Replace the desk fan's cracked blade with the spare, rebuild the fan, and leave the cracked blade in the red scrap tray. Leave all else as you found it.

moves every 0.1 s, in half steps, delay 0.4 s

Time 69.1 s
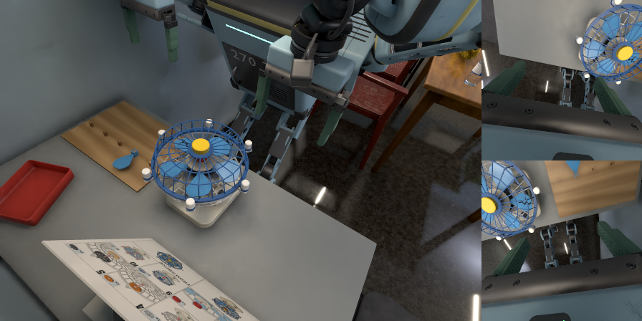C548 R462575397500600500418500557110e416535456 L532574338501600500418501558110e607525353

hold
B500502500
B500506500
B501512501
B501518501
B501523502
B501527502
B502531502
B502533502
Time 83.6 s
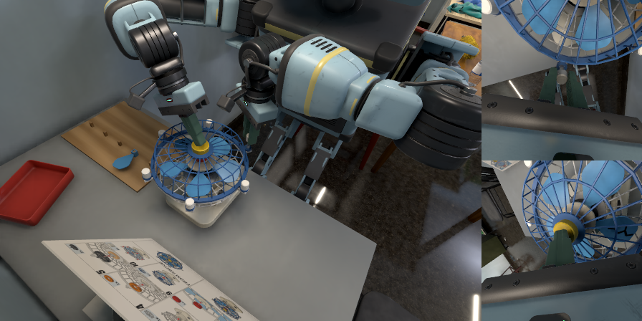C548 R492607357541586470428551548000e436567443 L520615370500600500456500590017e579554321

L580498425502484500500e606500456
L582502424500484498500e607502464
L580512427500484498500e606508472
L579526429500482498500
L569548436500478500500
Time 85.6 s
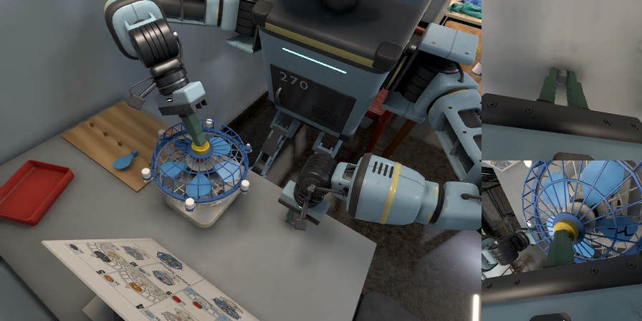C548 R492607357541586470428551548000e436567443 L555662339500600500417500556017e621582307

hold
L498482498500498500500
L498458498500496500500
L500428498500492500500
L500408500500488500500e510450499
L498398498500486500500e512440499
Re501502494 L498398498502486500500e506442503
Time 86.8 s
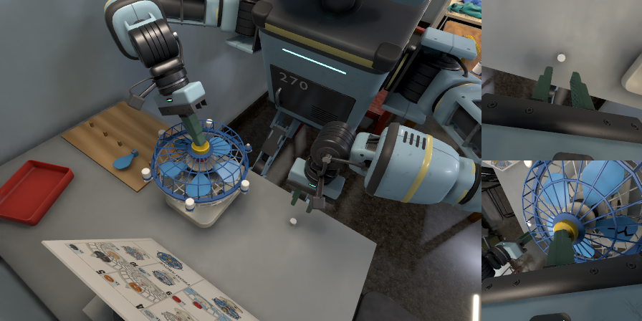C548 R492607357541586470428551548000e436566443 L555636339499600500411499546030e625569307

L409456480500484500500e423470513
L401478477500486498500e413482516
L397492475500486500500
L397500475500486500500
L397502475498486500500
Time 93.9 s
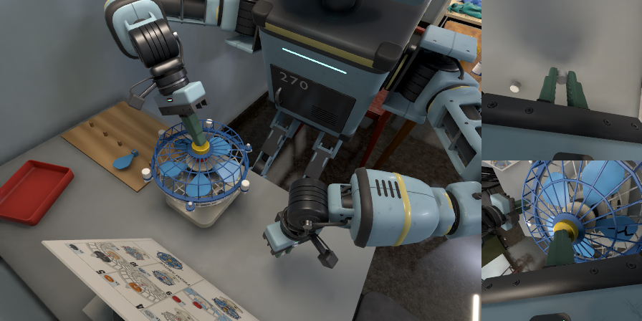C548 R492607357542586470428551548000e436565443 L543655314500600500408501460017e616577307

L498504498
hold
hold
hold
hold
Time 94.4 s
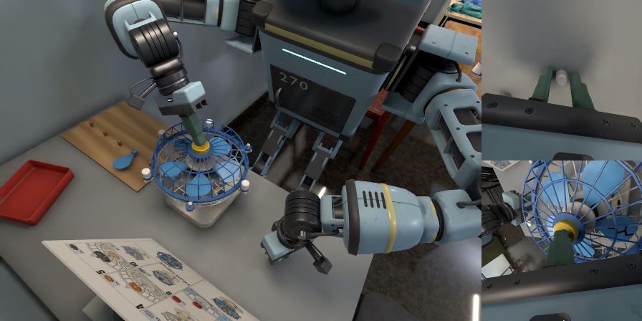C548 R492607357542586470428551547000e436566443 L543662314500600500410500457030e615580307

hold
L500500500
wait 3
L498480498500498500500
L498454498500494500500
L500426498500488500500
L500408500500484500500e512450499
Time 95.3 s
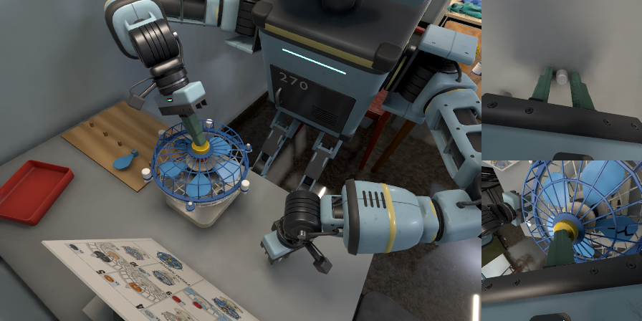C548 R492607357542586470428551547000e436566443 L543662314500600500410500457030e615580307

L500394498500482500500e508444501
L498392500502480498500e508446503
L494394503502480500500e503444506
Re501510492 L487398510500480500500
L474402521500478500500
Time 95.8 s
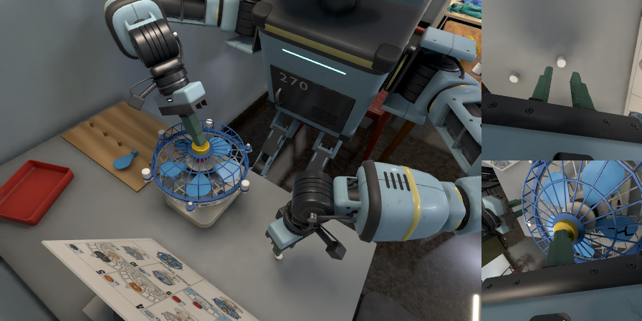C548 R492607357542586470428551548000e436566443 L543644315499600500414499448030e617573307

L460416537502476498500
R502526500 L441438549500476498500e435460515
L428468562500478498500e422470519
L423488569502480500500e414478524
L425498567502484502500
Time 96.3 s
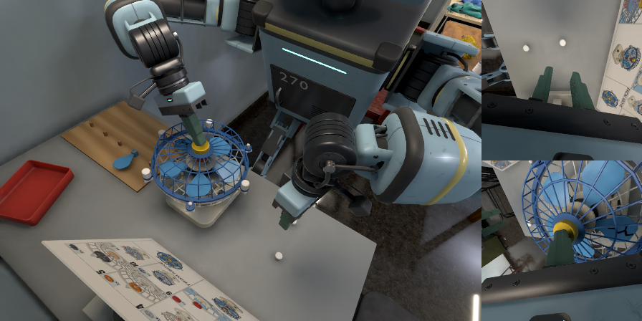C548 R492607357541586470428551548000e436566443 L539616318499600500427499432030e617559308

L443508549500488500500
L463512528500490500500
L481510512
hold
hold
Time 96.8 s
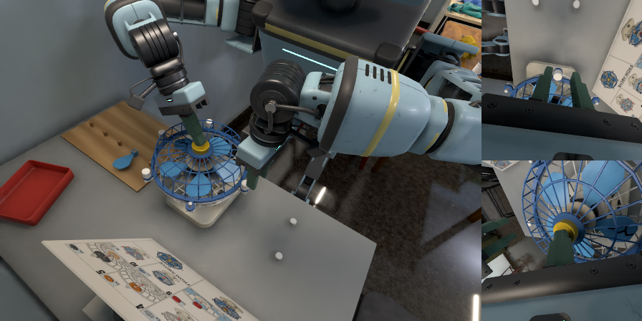C548 R492607357542586470428551547000e436566443 L521609336500600500440500420030e597552314

hold
hold
L500518498
L500534498
L500540498
L498536498
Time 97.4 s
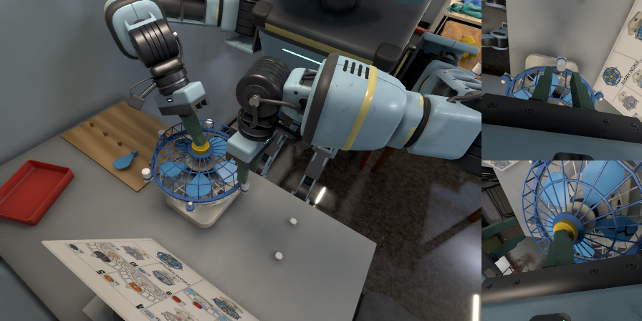C548 R492607357542586470428551548000e436566443 L518611338500600500443500418030e591552316

L498532498
L500524498
L500514498
hold
L498502498
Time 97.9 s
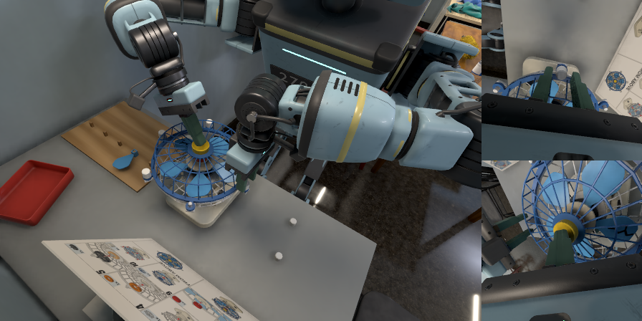C548 R492607357542586470428551548000e436566443 L518619338500600500443500418030e591556315

L498502498500500500470
hold
hold
hold
hold
L500494498
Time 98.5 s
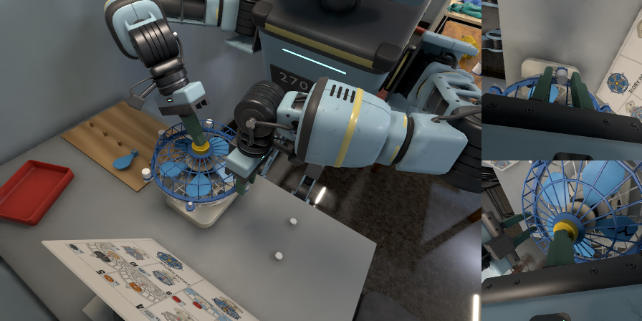C548 R492607357542586470428551547000e436566443 L518621338500600500443500418023e591558314

L500486498
L498478498
L498472498
L500472498
L500482496e502482504
L498488496e500484504
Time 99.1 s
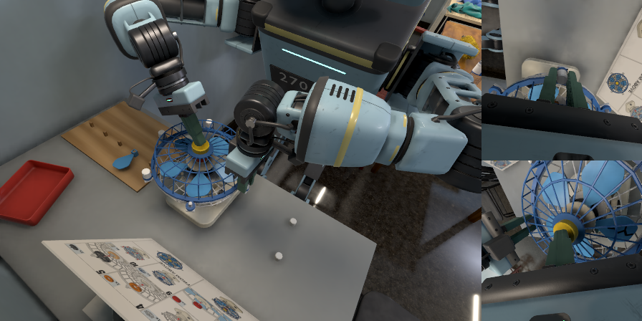C548 R492607357542586470429551547000e436566443 L518621339500600500443500418017e591558314

Le502498500
L500502498
hold
hold
hold
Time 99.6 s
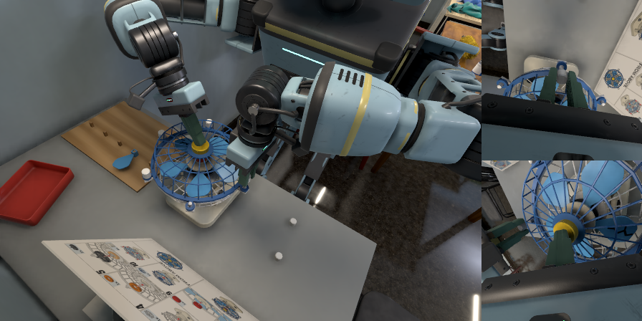C548 R492607357541586470428551548000e436566443 L518614338500600500443500418017e591554315

hold
L498502496
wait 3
R504512500505496506500 L504484496500506500500
R504496502505492511510 L515468492500512500500
R504480514506486517507 L550472478500520500500
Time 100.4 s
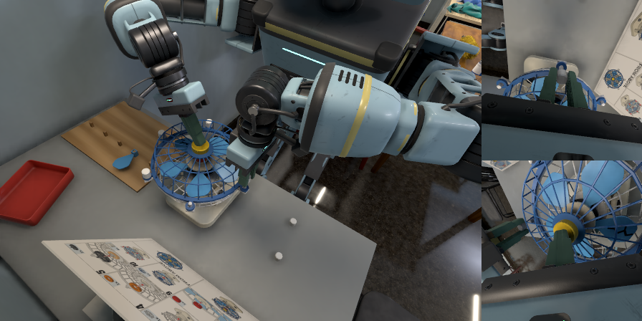C548 R492607357541586470428551548000e436566443 L518615338500600500443500418017e591554315

R503468530507480523511 L585488466500526500500e586494476
R504476552507478525500 L602504460500528500500
R506490570507478525513 L600518463502530498500
R503498578509476523500e497476528 L585544468502534498500
R501500580509476523507 L567574472500536500500
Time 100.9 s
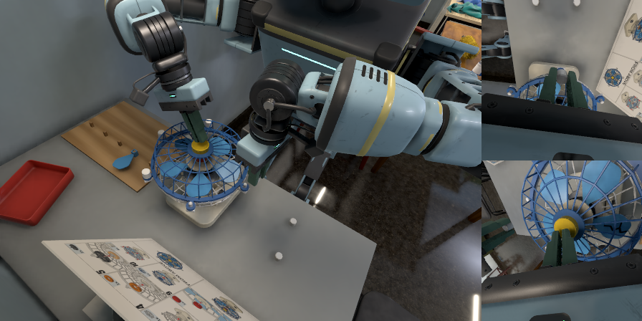C548 R492604359535590476421542543004e437563441 L525610335499600500434499425017e597552314

R500504576511476523500 L544596481500534500500
R502510570511476523503 L525606489500532498500e517552492
R502522556512476521500e502490500 L511610495498530500500e498548496
R500532540512478519500 L504610500498528500500e494554497
R500534520510484515500 L500608500500526500500e490550497
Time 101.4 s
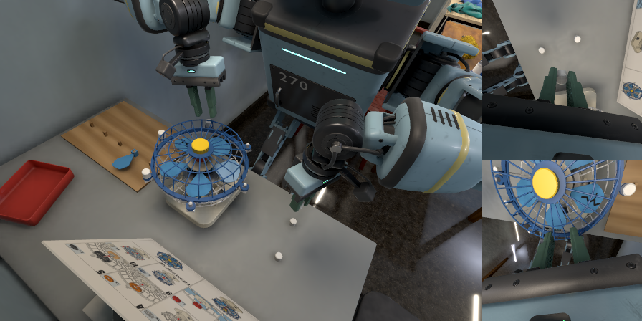C548 R493602379517598488406520526026e437556446 L548621326499600500414500448017e622559308

R501534508507488511500 L500610500500526500500e482556500
R500518500 L498582498500520502500e488542501
L498554500500512502500
L500532500500506500500
L500516500498502500513
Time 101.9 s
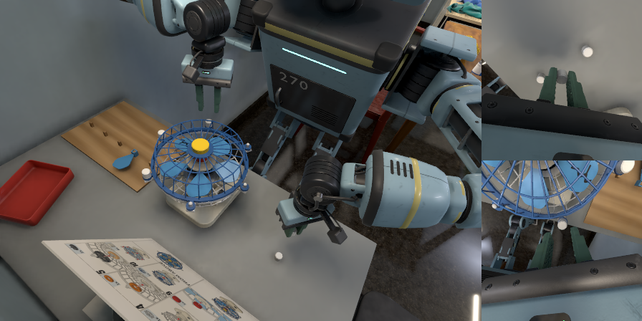C548 R494609390501600499400502509029e438555445 L550651325500600500404501474017e622573307

hold
R500502500
hold
hold
hold
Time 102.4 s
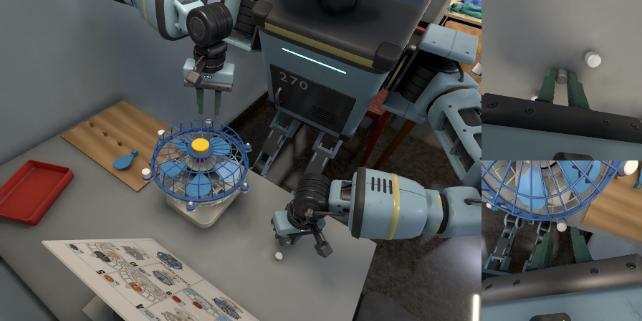C548 R494610390500600500400500507029e438555443 L550662325500600500402500482027e620580307

hold
hold
L502498502
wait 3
L500480500502504502500
L500456500504508504500
L500426500505512508500
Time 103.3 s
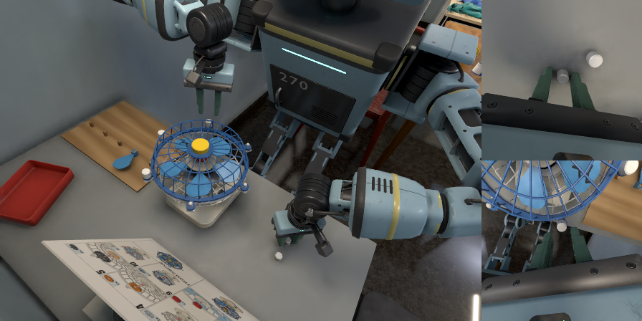C548 R494610390500600500400500507029e438555443 L550662325500600500402500482030e620580307

L500404500505516509500e532452500
L500394502505518509500e534448502
L500392502505520509500e533452504
L498394500507520511500e531458507
Re500502500 L494394503505520511497
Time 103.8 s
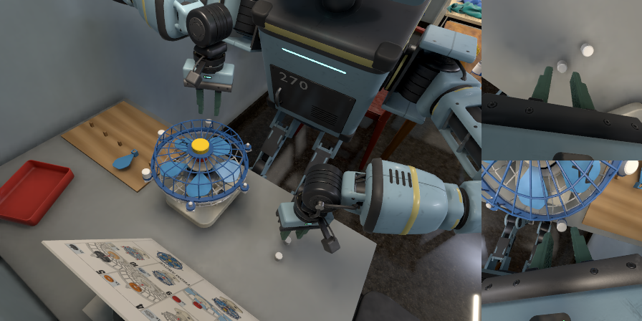C548 R494610390500600500400500507029e438555443 L550650325496600503401496488030e624577307

L483396508506520513497e511464505
L470402519506522515497e494468505
L447410526504524518500e472464503
L430436538506526515495
L413454546504524516500
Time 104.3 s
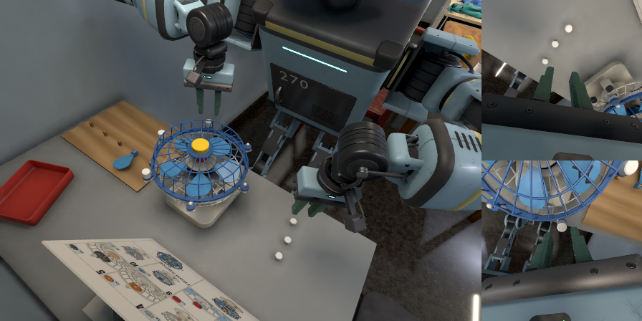C548 R494611390500600500400500507029e438555443 L549621326486599509401486506027e632564308

L405474551504520516494
L403492551504518516500
L403498551502518516496e416506507
L401502551500518516500e417500513
L401500551500518516500
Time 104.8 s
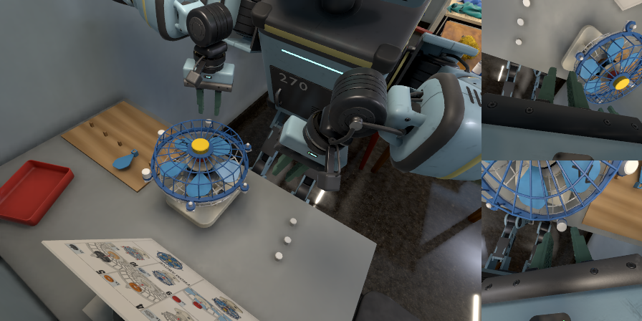C548 R494610390500600500400500507029e438556443 L532602335475595518408471527013e623557308

L401502551502516516500
L407504549502516516492
L426518538500514516500
L451530526500512514500
L475530511e486518504
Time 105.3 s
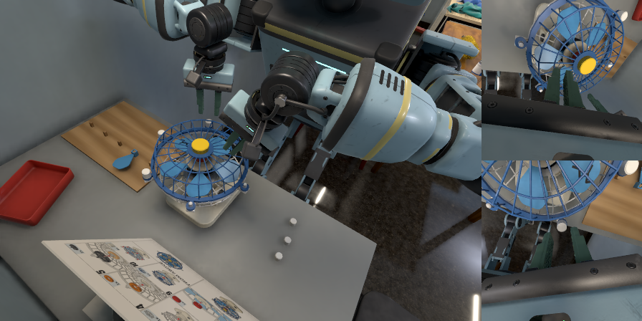C548 R494610390500600500400500507029e438555443 L505602350465591524419458541008e599558311

L492526503e498508500
L500522500
L500526500
L500528500
hold
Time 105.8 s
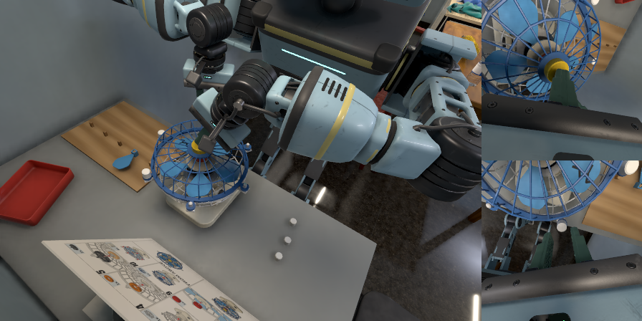C548 R494611390500600500400500507029e438556443 L490607357459586529429450549000e586564316

hold
R498516498
R496530496
R496536496502498500500
R496536496
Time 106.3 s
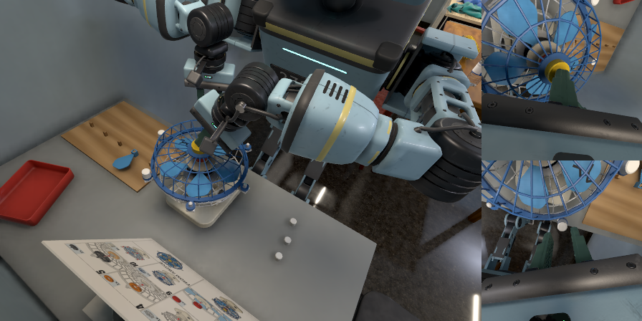C548 R494610390500600500400500507029e438555443 L491608357457586529429449549000e586565315

R496532498
R498524500
R498514498
hold
hold
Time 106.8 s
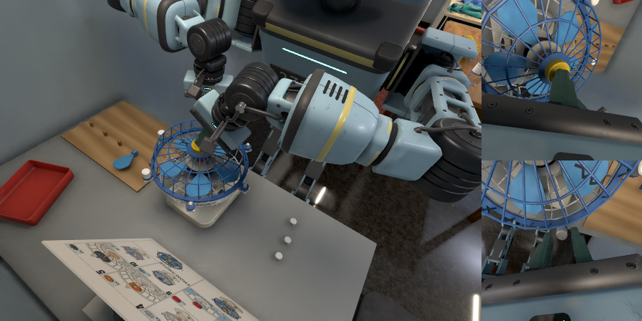C548 R494618390500600501400500506029e437559442 L491608357457586529429449549000e586565315

R498500498500500500471
hold
hold
hold
R498500500
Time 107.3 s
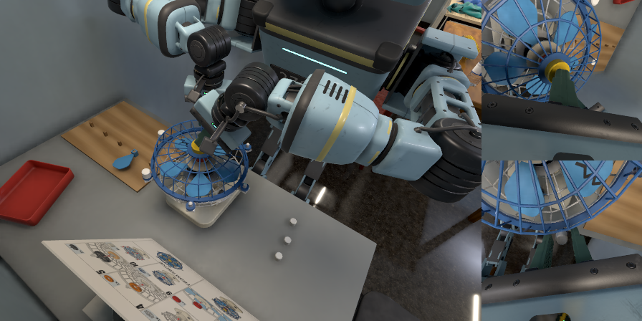C548 R494621390500600500400500506029e437561442 L491607357457586529429449549000e586565315

R498492500
R498486498
R498478500
R498478500
R498480498 L500526502500502496500
R498482498
R498488500 L500526502500500496500
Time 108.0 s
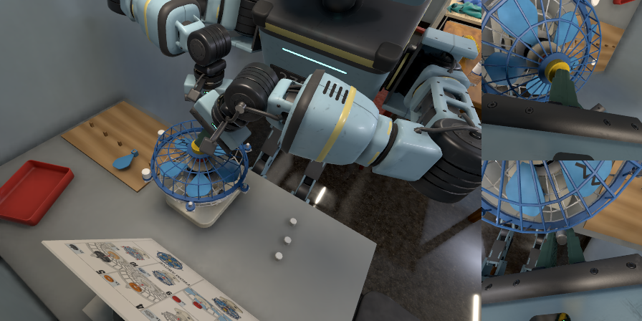C548 R494619389500600500400500506016e437560442 L491607357457586529429449549000e586565315

hold
R498500498
hold
hold
hold
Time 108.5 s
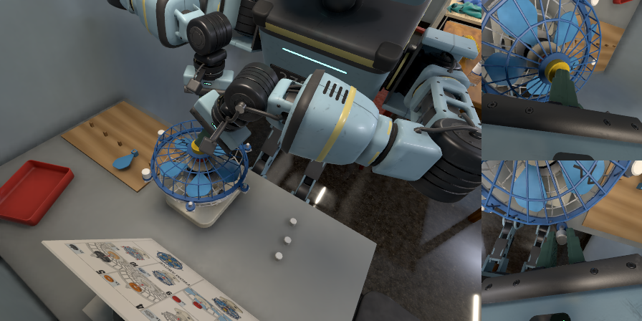C548 R494614390500600500400500506016e438558442 L491608357457586529430449549000e586565315

R496502498
hold
R496502498
hold
R498502498
hold
R496492500500502500500
R492474503500506500500e501480512
R469470512500510498500
R433482528500514498500
R406494543500516500500
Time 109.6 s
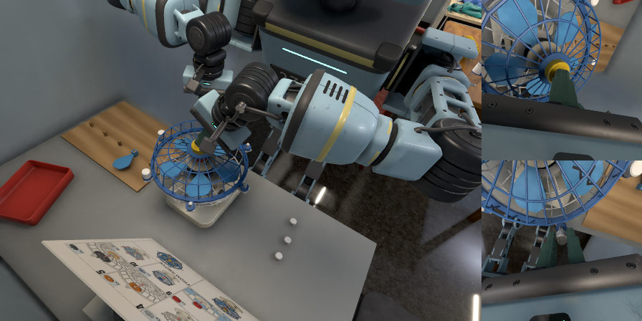C548 R493614389500600500400500506016e438558442 L491608357457586529430449549000e586565315

R397500548500516502500
R398506546502516502500e497526601
R400516543502518500500e504524594
R406534541500520500500
R418556537500522502500
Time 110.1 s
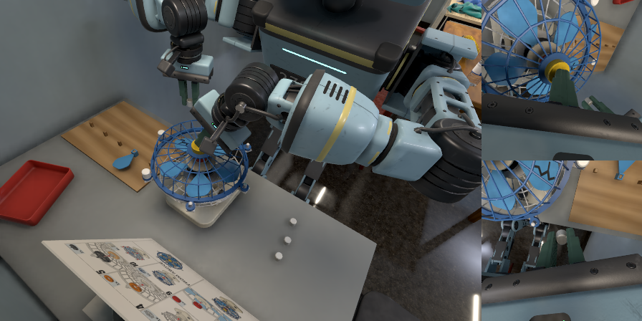C548 R478609397500600500402500518016e435559457 L490608357457586529430449549000e586565315

R437578529502522502500
R458596519500520500500
R475606509500518500500
R488610503500516502500
R498608498500516502500
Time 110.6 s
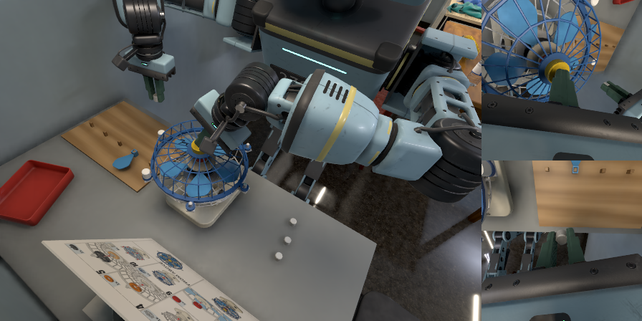C548 R455618408500600500407500535016e437567481 L490607357457586529430449549000e586565315

R500606498498516500500e496518482
R498592498498514500500
R498566500500508500500
R500540500500504500500
R500522498
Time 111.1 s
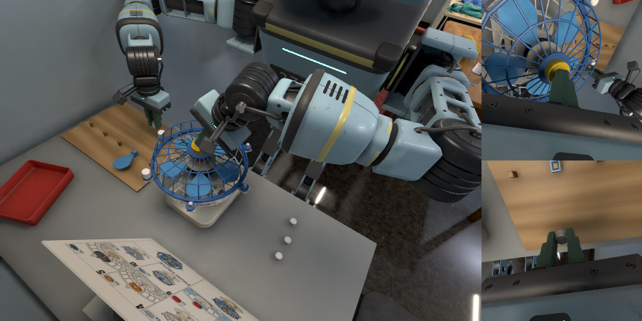C548 R451646410500600501414500550016e437575484 L490607357457586529430449549000e586565315

R498510500500502500513
hold
hold
hold
hold
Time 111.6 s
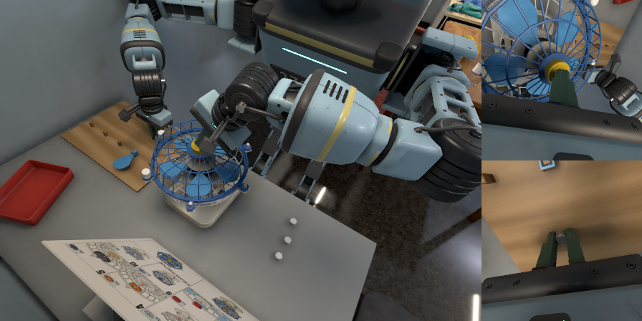C548 R451659409500600500417500556016e437578480 L490607357457586529430449549000e586565315

hold
R498482498500502500500
R498460498500504500500
R498432498500508498500
R500412498500512498500
R500400498500514500500
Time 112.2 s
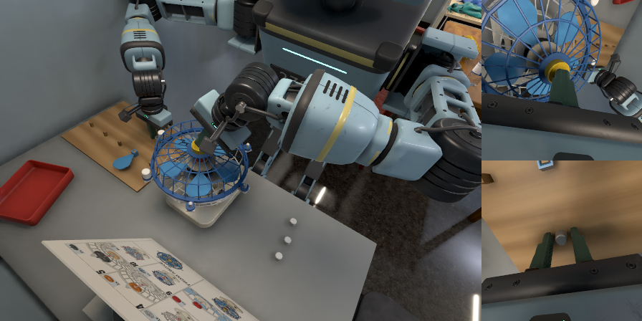C548 R451660410500600500417500556029e437578480 L490607357457586529430449549000e586565315

R500398496500512500500
R499400490500514500500e498472496
R502404480502516500500e494470479
R506410459502516498500e491468457
R509422441500516498500e489466435
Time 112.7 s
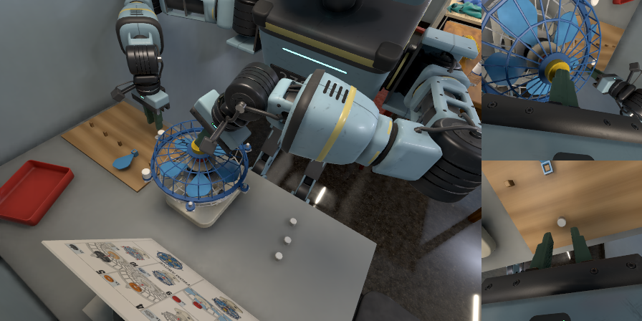C548 R451640410500600500422500563029e438574485 L490607357457586529430449549000e586565315

R513442422500518500500e489464419
R516462410500516500500e493468402
R517480401500514500500e499474398
R517492398500514500500e505480397
R517498398500514500500e511486398
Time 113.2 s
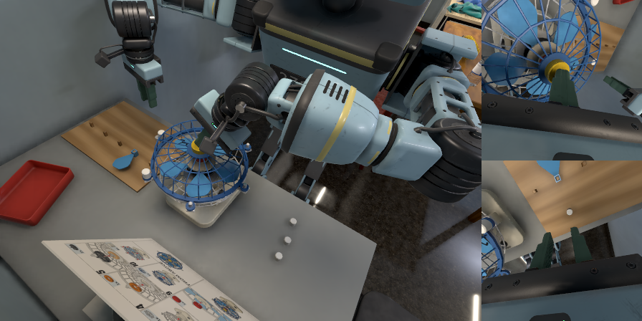C548 R452615402500600500432500573029e436566477 L490607357457586529430449549000e586565315

R517502398498512500500e517488401
R519504397498512500500e523492403
R517502398498512500500e530490406
R517504399500512500500
R516502408500512500500
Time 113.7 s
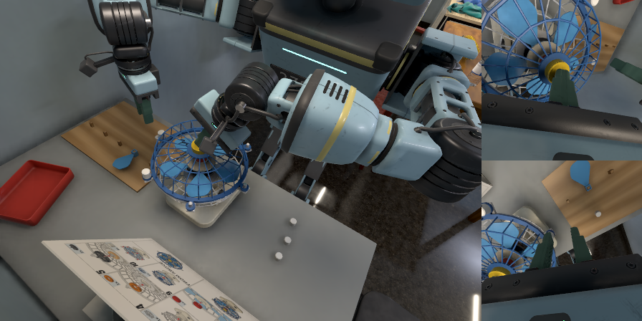C548 R457609376500600501443500582029e436559449 L490607357457586529430449549000e586565315

R511510432500510500500
R503512457498506500500
R498510480498504500500
hold
hold
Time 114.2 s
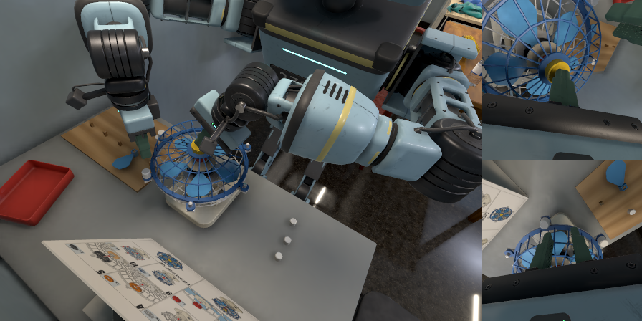C548 R462609349500600501453500588029e445558423 L490607357457586529430449549000e586565315

R498502500
R498504500
R498516500
R498530498
R500538498
R500536498
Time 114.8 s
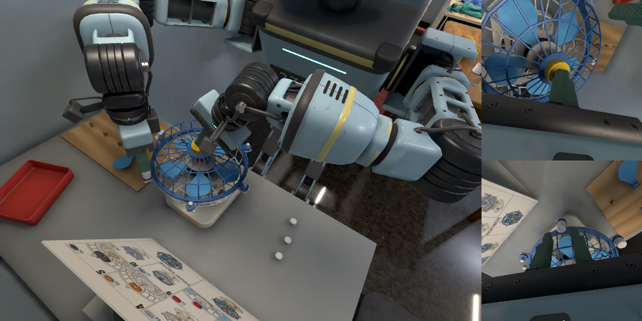C548 R463610343500600500456500590029e447558419 L490607357457586529430449549000e586565315

R498532500
R498526500
hold
R498506498
hold
